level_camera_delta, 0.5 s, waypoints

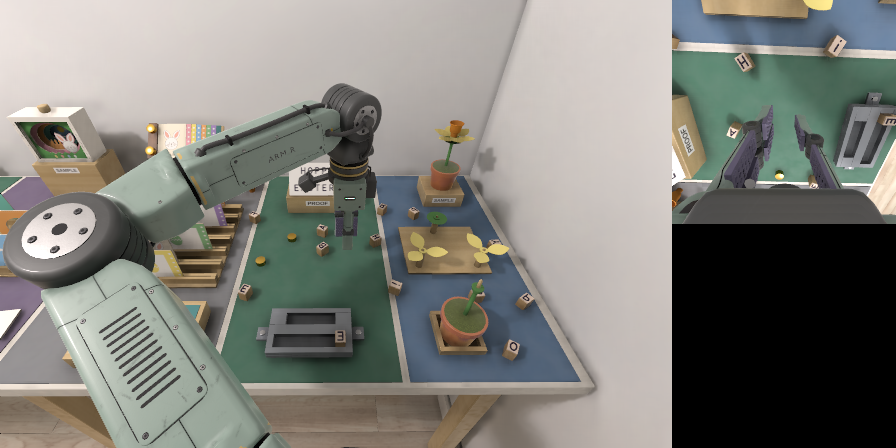R 21 425 454, 0 100 0, 3 0 -100, 28. Base. Camera 513, 0 66 75, 100 0 0

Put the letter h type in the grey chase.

R518505516500532500512 B500500500
